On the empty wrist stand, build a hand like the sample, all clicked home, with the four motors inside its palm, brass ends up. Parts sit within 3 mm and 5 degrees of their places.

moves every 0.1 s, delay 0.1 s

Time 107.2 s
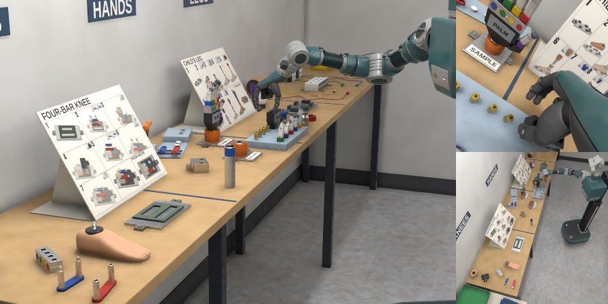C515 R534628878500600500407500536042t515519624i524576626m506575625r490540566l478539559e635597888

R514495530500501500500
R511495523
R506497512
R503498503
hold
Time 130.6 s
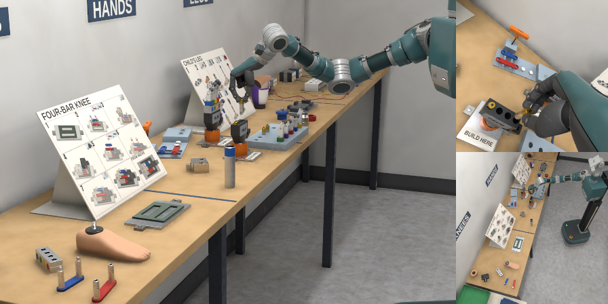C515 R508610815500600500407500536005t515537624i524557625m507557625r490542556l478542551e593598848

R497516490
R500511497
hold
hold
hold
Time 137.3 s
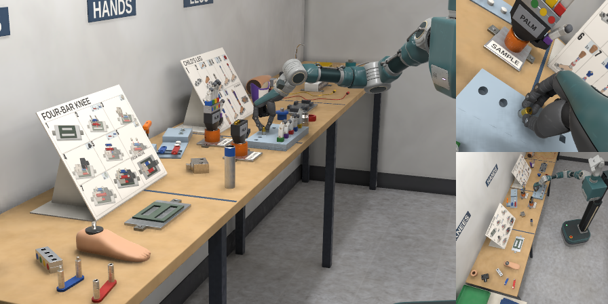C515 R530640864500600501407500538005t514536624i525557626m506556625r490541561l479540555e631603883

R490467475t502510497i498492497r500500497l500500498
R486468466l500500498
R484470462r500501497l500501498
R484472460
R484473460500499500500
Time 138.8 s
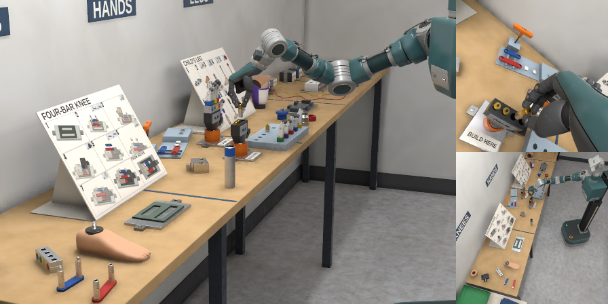C515 R509615816500600500407500536005t515537624i525557626m506555625r490543556l478542551e595600850

hold
hold
hold
R502500499499500501500
R502501500499500502500
R503502500499500503500
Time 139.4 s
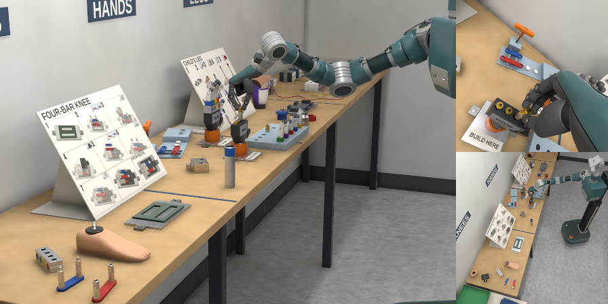C515 R509616816499600499407499536005t515536624i525557626m506555625r490543556l478542551e596601851

R503502500499500503500
R502503499499500502500
R501504499
R501505499
R501505499
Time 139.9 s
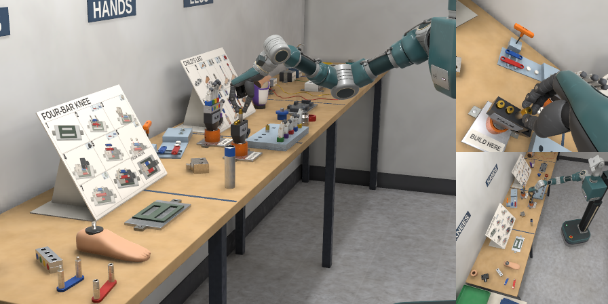C515 R509618816496600498407497536005t515536624i525557626m506555625r490543556l478542551e598602852

R501504499
R501504499
R501505499
R501505499
R501505499
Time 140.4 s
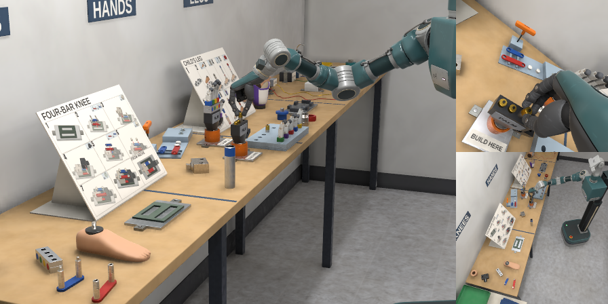C515 R509620816496600498407497536005t515536624i525557626m506555625r490543556l478542551e598604852

R501505499
R502504499t503512496i497490496m500497499
R502504499
R501504499
R501505499
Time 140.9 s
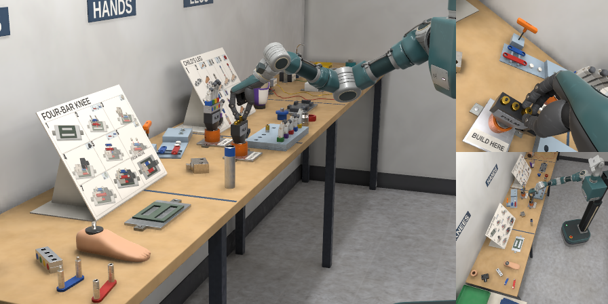C515 R509624816496600498407497536005t515536624i524557626m506555625r490543556l478542551e599605852

hold
hold
hold
R501500499t501506498i499495498m500498499
Rt499500500i500499500m500499500
Rt500499500i500501500m500501500
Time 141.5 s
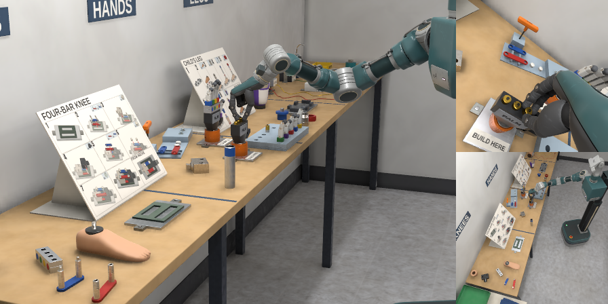C515 R509624816496600498407497536006t515536624i524557626m506555625r490543556l478542551e600605852

R501498499
R501491499i500501500m500502500
R502483502t500499500i500502500m500502500
R508483514t500493500i500508500m500510500r500499502l500499501
R514490528t501492500i499508499r500498506l501497503
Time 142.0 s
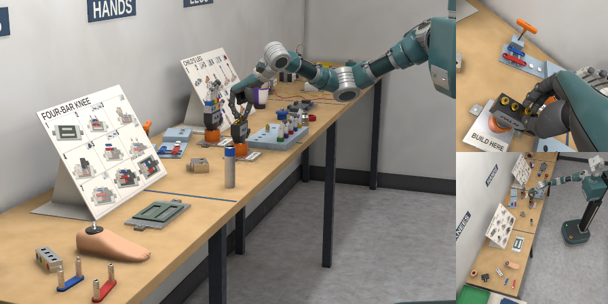C515 R509620817496600498407497536010t514534624i524560626m506558625r490543556l478542551e599604854

R518501540500501499500t501495500i499505499m500506500r500499505l501498505e521498531
R520510544i500501500r500499503e526499534
R521515545501500499500i500499500r500500502l500500502
R521516544501500498500r500500502l500500502
R520516544r500500502
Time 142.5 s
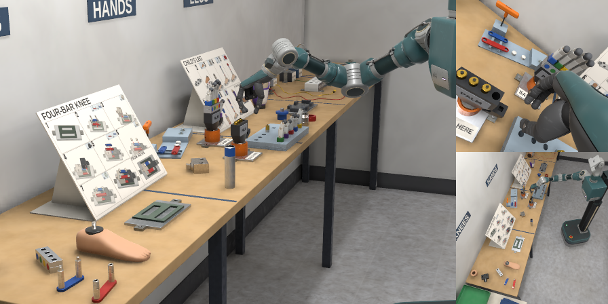C515 R518623837497600499407497537023t515528624i524566626m506565625r490541561l479539556e611604868

R520518544r500500502l500500502
R520518543501501499500r500500502
R520517542r500500502l500500502
R518515538r500500502
R516513533500500499500
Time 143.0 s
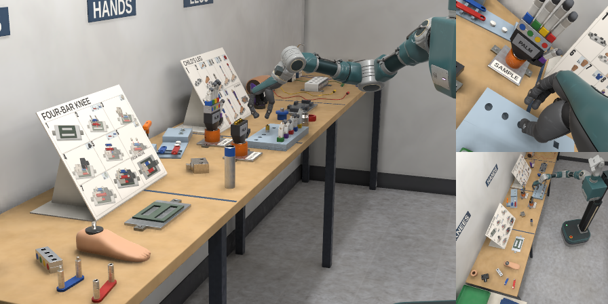C515 R529633863499600500407499538023t515528624i523566625m506565625r490541565l478539559e631600884

R513511526
R510508519
R505504510l501500500e507493506
R502501503
hold
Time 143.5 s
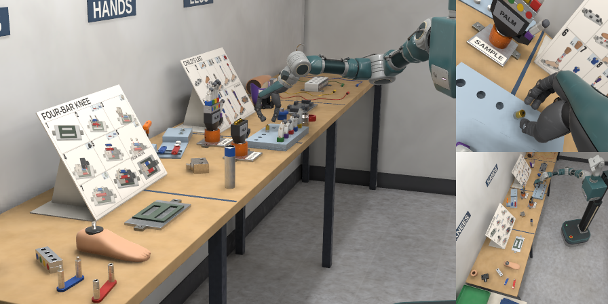C515 R534638874500600499407500538023t515528624i523566625m506565625r490541566l478539559e637597889

hold
R501506498501500500500
R500513498t500503500i500497500m500498500
R500515498t500505500i500495500m500496500
R501511499t500505500m500496500
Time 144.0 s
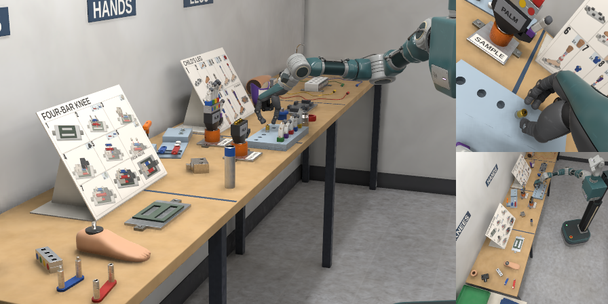C515 R534640874500600500407500538022t515528624i523565625m506565625r490541566l479539559e637598888

R502506499t500505500i500495500m500495500
Rt500505500i500495500m500495500
Rt500505500i500495500m500495500
R500499499t500501500i500498500m500495500
Rt500500499i500500499m500498500
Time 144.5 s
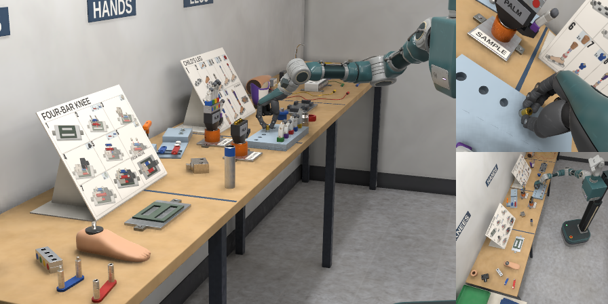C515 R534644874500600500407500538009t515535625i524558626m506558625r490541566l479539559e637599888

Rt500507498i499496499m500499499
Rt501512496i499494498m500498498r500500497l500500498
hold
R501497499t501510497m499496498r500500497l501500497
R501487499r500500497
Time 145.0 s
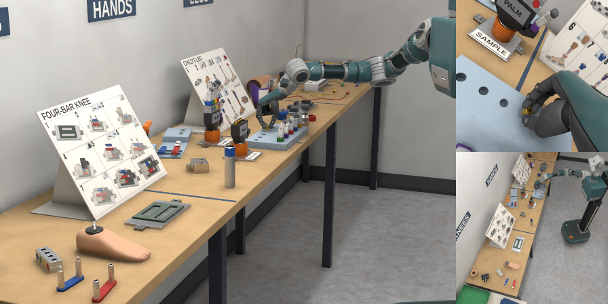C515 R534644874500600500407500538006t515536624i524558626m507557625r490541563l479539558e637599888

R500476497l501501498
R494471484i498493498r500500497l500500498
R487472469r500500497l500500498
R483473459t502510497l500500498
R483472458r500501497l500501498
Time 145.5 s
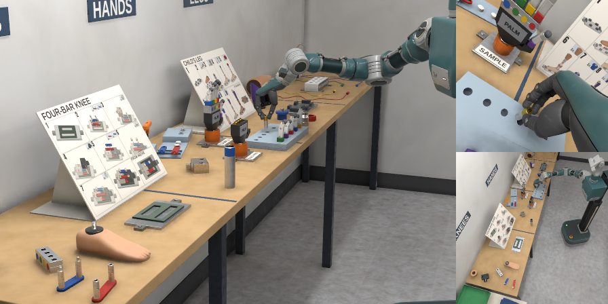C515 R531633867500600500407500538005t515536624i524558626m506556625r490541560l479539554e632599885

R483472458501499500500l500501498
R483472459t502511497i499492497
R483473458r499501499l500501499
R483473458r499501499l500501499
R483476457
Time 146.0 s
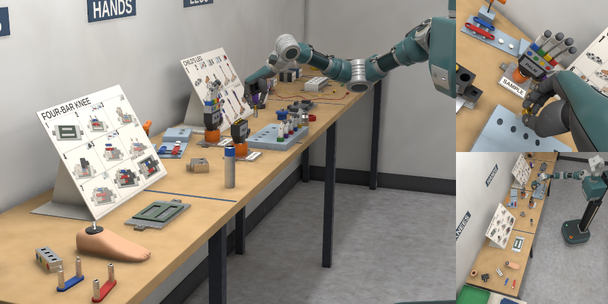C515 R520618843500600501407500537005t515537624i524557626m506556625r490542557l478541552e609600869

R483479458
R484488461
R487496466t502508497i498493497m501498499r500501499
R492507477
R496513487e498503494
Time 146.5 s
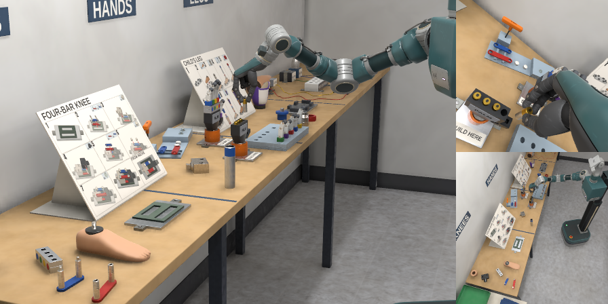C515 R512611824500600501407500537005t515537624i524557626m506556625r490542556l478541551e598599856

R499511495i498494498m500498499
hold
hold
hold
R502500499500499501500
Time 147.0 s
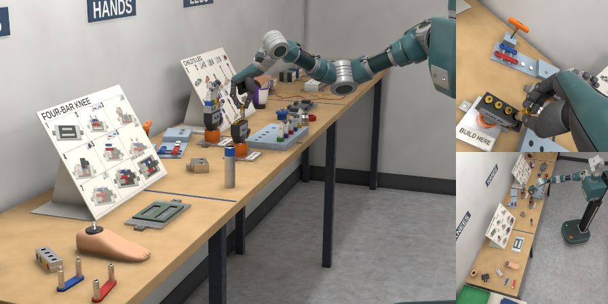C515 R510615821500600501407500537006t515536624i524558626m506556624r490543556l478541551e597599855

R502501499500499502500
R502502499500500503500t502510497i499492497
R502502499
R502503499500500502500
R502504499m500497499
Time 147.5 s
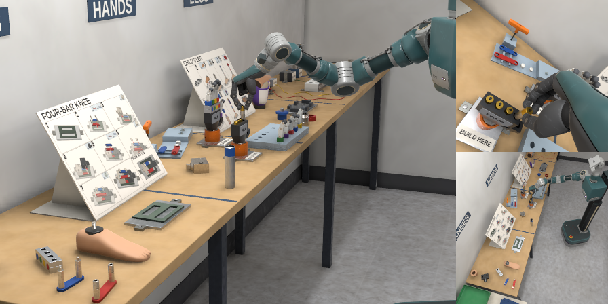C515 R511616821497600501407497537005t515536624i524558625m506556624r490543556l478541551e599601856

R502505499
R501505499
R501505499
R501505498
R501504498
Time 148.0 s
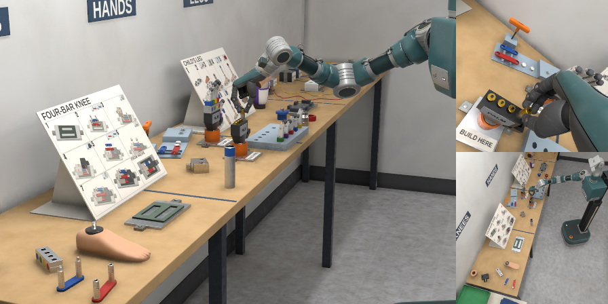C515 R511619821496600501407496536005t515536624i524557625m506556625r490543556l478541551e600603856

R501504499
R501505499
R501505499t502511497i498492498
R501505499i498491497
R501505499t503512497
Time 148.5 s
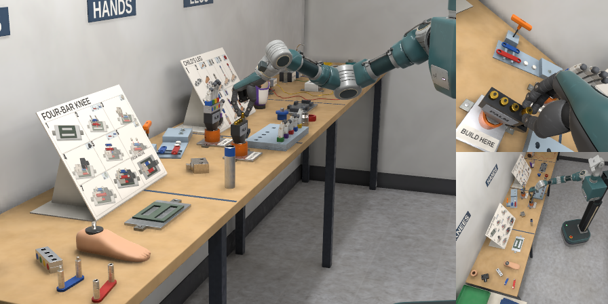C515 R511622821496600501407496536005t515537624i525557625m506556625r490543556l478541551e601603856

R501505499t503512496m499496498
R501504499
R502503499
Rt503510497i497492497m500497499
R501500499t502508498m501499500
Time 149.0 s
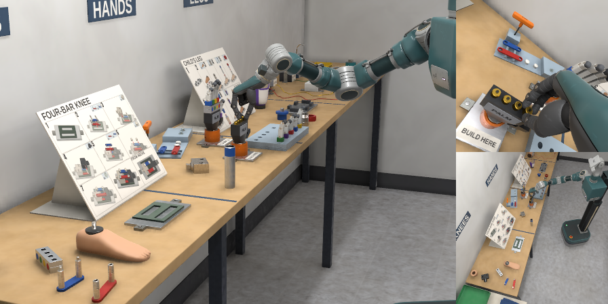C515 R511624821496600501407496536004t515537624i525557626m506555624r490543556l478541551e601605856

hold
Ri498493498
Rt501504499i499496499
R501501499t500501500i501500500m499500500
Rt500499500i500501500m499501500
